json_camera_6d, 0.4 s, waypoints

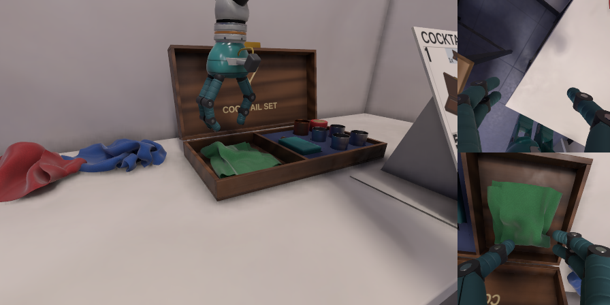R -3 -68 465, -4 91 42, -82 21 -54, 54, tips 0 -36 145, 12 34 146, -12 35 147. L -392 25 86, 0 93 37, 58 -30 76, 96, tips 0 57 146, 12 -56 146, -12 -56 147. Base. Head -26 22. Camera 215, 0 -93 -37
{"right": {"position": [-0.003, -0.068, 0.465], "rotation": [0.577, 0.359, -0.734, -0.816, 0.214, -0.537], "gripper": 0.054, "thumb": [0.000, -0.036, 0.145], "index": [0.012, 0.034, 0.146], "middle": [-0.012, 0.035, 0.147]}, "left": {"position": [-0.392, 0.025, 0.086], "rotation": [-0.818, -0.215, 0.534, 0.576, -0.297, 0.762], "gripper": 0.096, "thumb": [0.000, 0.057, 0.146], "index": [0.012, -0.056, 0.146], "middle": [-0.012, -0.056, 0.147]}, "base": [0.000, 0.000, 0.000], "head": [-0.449, 0.381]}

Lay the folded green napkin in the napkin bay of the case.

{"right": {"position": [0.001, -0.038, 0.468], "rotation": [0.475, 0.337, -0.813, -0.880, 0.181, -0.439], "gripper": 0.054, "thumb": [0.000, -0.036, 0.145], "index": [0.012, 0.035, 0.146], "middle": [-0.012, 0.035, 0.146]}, "left": {"position": [-0.392, 0.025, 0.086], "rotation": [-0.818, -0.215, 0.534, 0.576, -0.297, 0.762], "gripper": 0.096, "thumb": [0.000, 0.057, 0.145], "index": [0.012, -0.056, 0.146], "middle": [-0.012, -0.056, 0.147]}, "base": [0.000, 0.000, 0.000], "head": [-0.448, 0.381]}
